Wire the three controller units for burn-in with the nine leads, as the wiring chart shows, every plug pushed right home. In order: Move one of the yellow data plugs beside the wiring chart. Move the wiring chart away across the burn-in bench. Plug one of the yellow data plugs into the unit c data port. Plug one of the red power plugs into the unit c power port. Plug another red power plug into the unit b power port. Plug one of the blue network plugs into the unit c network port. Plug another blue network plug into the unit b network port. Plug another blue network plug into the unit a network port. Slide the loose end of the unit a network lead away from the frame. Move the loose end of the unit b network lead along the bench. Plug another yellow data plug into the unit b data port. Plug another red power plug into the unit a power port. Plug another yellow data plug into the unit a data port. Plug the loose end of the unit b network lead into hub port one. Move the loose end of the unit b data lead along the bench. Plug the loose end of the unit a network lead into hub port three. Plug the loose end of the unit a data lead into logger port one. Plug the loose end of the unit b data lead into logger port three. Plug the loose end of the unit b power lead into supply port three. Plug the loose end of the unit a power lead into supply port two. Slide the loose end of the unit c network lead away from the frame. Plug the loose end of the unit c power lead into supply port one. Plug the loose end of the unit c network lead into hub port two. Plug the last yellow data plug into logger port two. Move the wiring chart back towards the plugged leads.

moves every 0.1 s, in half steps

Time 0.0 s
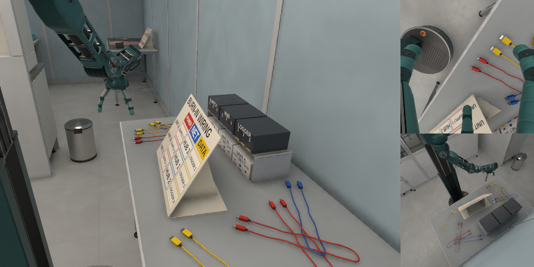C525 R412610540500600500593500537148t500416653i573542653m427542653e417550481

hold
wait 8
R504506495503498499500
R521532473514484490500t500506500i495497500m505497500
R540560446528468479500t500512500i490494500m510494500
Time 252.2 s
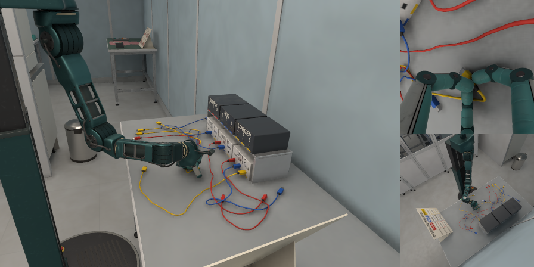C525 R501649480531582548445556438008t500501629i515509636m483510636e414613470

hold
hold
hold
R502478501
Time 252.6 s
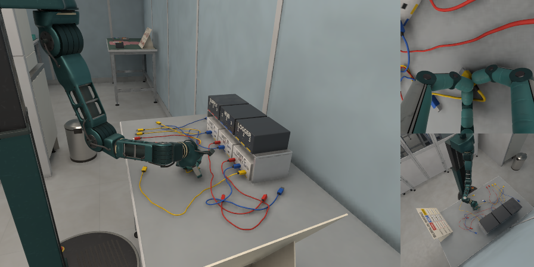C525 R500649480531582548445556438008t500501630i515508636m483510637e414613470

R507454508499502502500
R527438530497510505500t500500499
R543438556497522510500
R535456577495536502500t500501500
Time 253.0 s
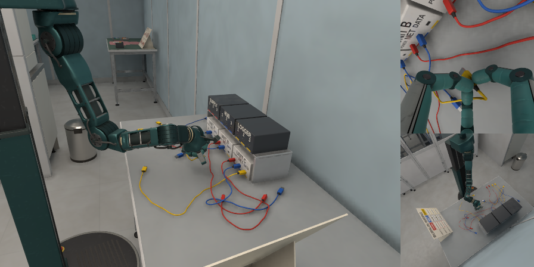C525 R507637487532585543436553444008t500501629i515508636m483510637e416612472

R516482587494546490500t500500501
R519510582493548478500
R539526568492544471500
R564536551493536469500
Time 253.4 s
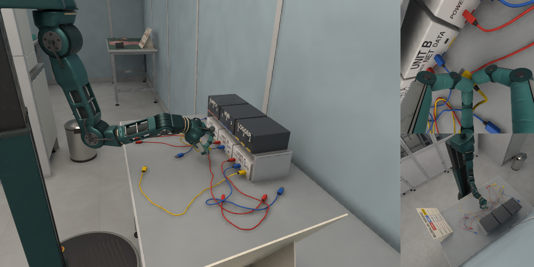C525 R513639503555580525430560463008t500501630i515508636m483510637e405616482

R577540538495526475500
R571534523497514485500
R551526515497506494500t500502500i485491489m517490489
R524514506
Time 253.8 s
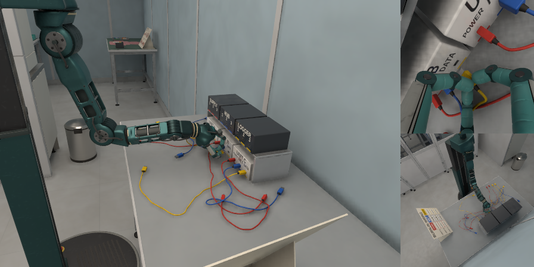C525 R527645507564575517432566468008t500501630i515508636m483510637e411615485

R506504501m517490488
Rt500502499i484491488
Rt500502499i483490488m518490487
R503502499502500501500
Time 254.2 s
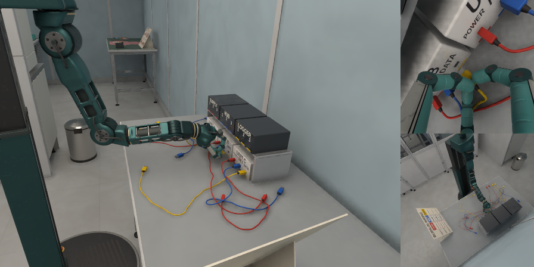C525 R527645507564575517432566468009t500503630i514508637m483510638e412614486

R510502503507502504500
R518500505511504506500t500502500
R518498505509502505500i483490487
R512500502
